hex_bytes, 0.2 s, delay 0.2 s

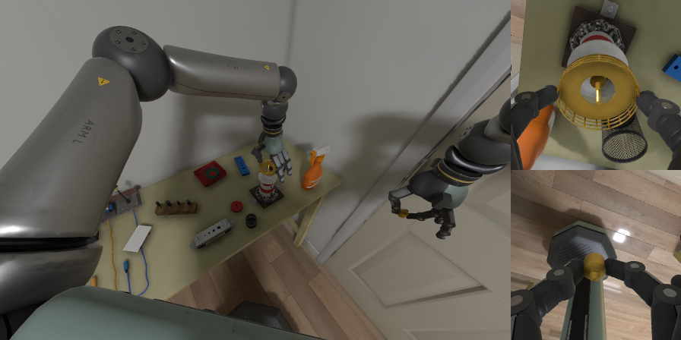R 399 407 233, 0 100 0, 85 0 -52, 13, tips 0 -17 145, 23 78 146, 0 13 145, -23 77 145. L 51 451 458, 0 100 0, -74 0 68, 68, tips 0 46 145, 23 -78 145, 0 -40 146, -23 -77 145. Base. Head 10 46. Camera 641, 0 72 69, 100 0 0

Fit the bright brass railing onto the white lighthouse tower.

800800800800800800FFF8008008008008008008008008008008008007FE8048A5800800800934800800800800800800800800800800800800800800800800800
